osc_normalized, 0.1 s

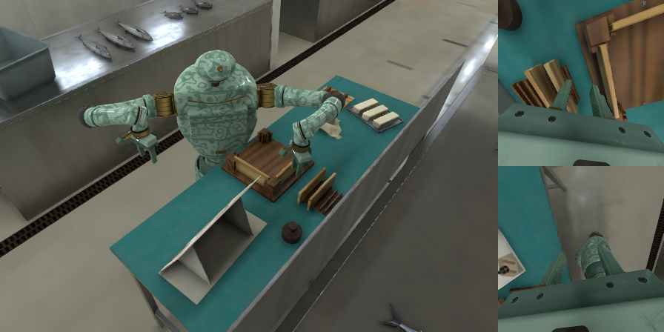R 399 -305 201, 1 0 -100, -70 -71 -1, 60. L 502 296 141, 0 -3 -100, -99 -16 1, 36. Base. Camera 1451 -45 1162, -69 10 -71, 15 99 0

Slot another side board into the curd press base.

[0.000, 0.000, 0.000, 0.000, 0.000, 0.000, -0.09, 0.037, 0.068, 0.003, 0.009, 0.007, 0.111, 0.35, 0.000, 0.000, 0.000]
